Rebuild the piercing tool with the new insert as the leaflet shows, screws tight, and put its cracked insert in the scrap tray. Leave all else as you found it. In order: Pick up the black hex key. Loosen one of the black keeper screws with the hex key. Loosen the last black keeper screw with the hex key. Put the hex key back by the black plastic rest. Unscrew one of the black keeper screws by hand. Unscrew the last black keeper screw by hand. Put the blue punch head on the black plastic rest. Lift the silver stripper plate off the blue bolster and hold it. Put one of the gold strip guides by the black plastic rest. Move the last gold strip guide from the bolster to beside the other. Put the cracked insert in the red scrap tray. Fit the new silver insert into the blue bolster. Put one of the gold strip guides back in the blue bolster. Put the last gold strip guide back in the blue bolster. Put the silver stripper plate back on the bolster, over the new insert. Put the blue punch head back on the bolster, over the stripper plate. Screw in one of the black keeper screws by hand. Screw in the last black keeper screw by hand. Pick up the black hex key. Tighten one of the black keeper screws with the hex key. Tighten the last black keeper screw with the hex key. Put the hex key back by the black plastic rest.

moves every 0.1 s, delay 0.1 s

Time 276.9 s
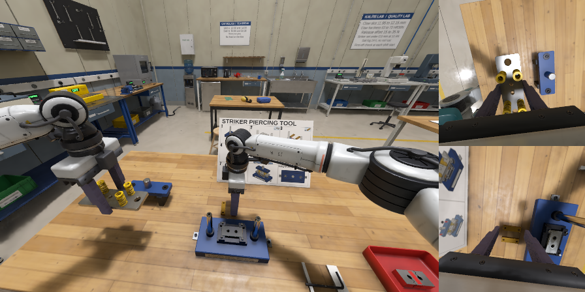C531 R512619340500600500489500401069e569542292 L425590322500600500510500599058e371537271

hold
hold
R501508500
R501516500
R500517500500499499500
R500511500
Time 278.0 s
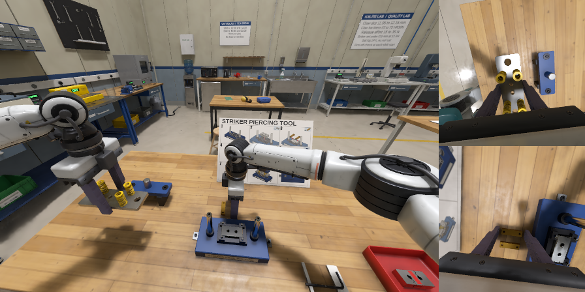C531 R513626340501600500489500401069e568546292 L425590322500600500510500599058e371537271

R500499500500500501460
R500500499500500500460
hold
hold
R500499500500500500460
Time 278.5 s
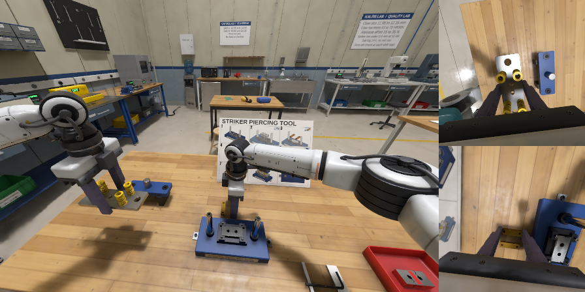C531 R513626340500600500489500401055e569546292 L425590322500600500510500599058e371537271

R500499500500500500490
R500499500500500500490
R500496500501500500490
R501490500
R501480499
R500469499
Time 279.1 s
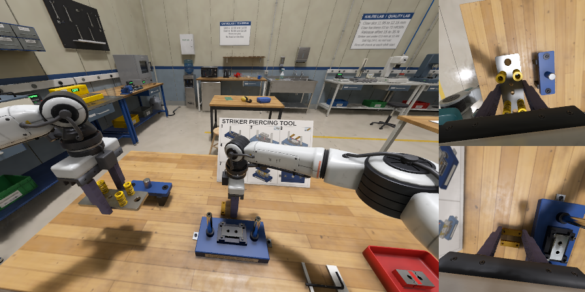C531 R513620340500600501489501401055e569543292 L425590322500600500510500599058e371537271

R501463493
R503465482499500500500
R504474470
R506485460e525485492
R507493454499500499500
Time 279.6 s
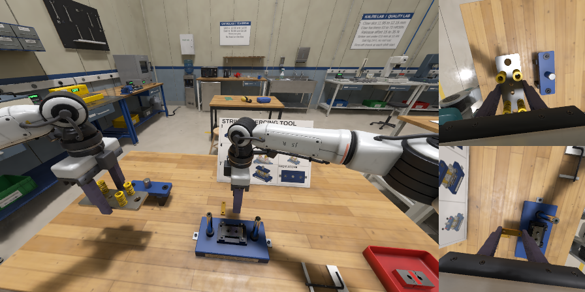C531 R514606329500600501489501401055e578534289 L425590322500600500510500599058e371537271

R507498453
R506503462
R503510478
R501512491
R501508497
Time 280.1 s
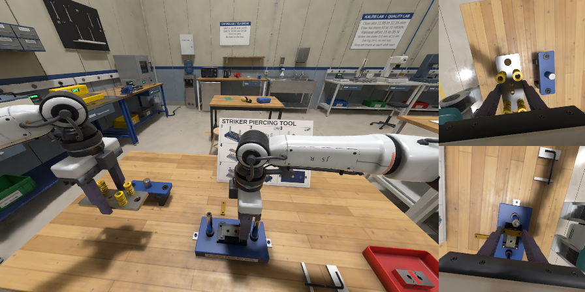C531 R516609312501600500489500401055e585533287 L425590322500600500510500599058e371537271

R500504499
hold
R500501500
hold
hold
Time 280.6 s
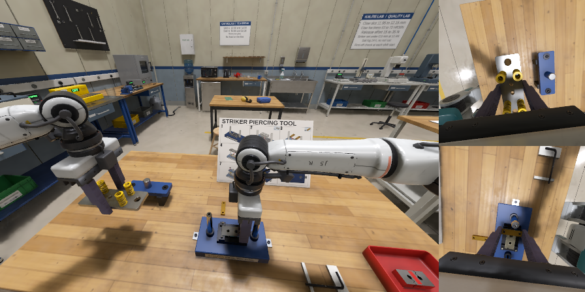C531 R516610313501600500489500401055e585534287 L425590322500600500510500599058e371537271

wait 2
R500500500
R499501499
R499503499
R500504499
R501504500
R501503500
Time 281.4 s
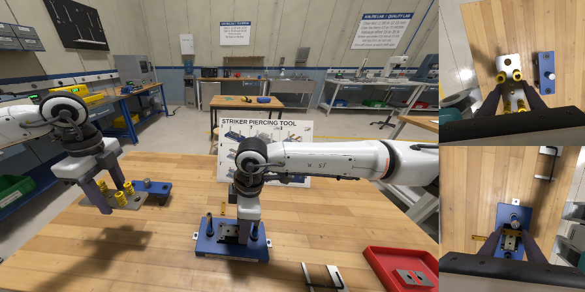C531 R516612312501600500489500401055e585535287 L425590322500600500510500599058e371537271

R500503500
R500505500
R501505500
R501502500
hold
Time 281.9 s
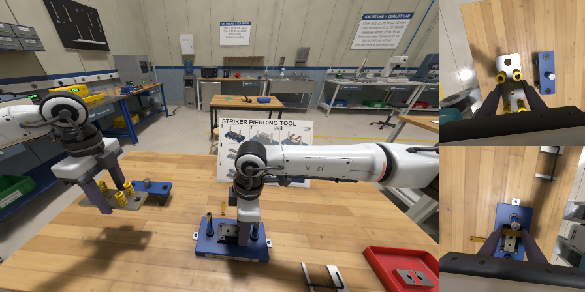C531 R516614312501600500489500401055e585536287 L425590322500600500510500599058e371537272

hold
R501501500500500500515
hold
hold
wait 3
R499490500
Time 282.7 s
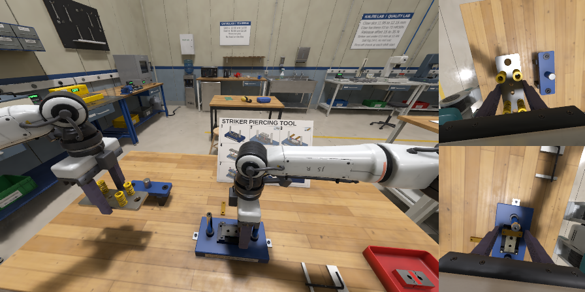C531 R516614312501600500489500401070e585536287 L425590322500600500510500599058e371537271

R499475500
R495472510
R487482529
R481495542
R478504547
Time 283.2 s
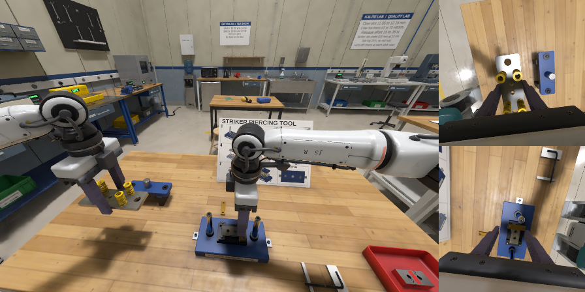C531 R512604321501600500489500401070e577533290 L425590322500600500510500599058e371537272

R479514546501500501500
R482524541
R487529529
R494527514
R499520504
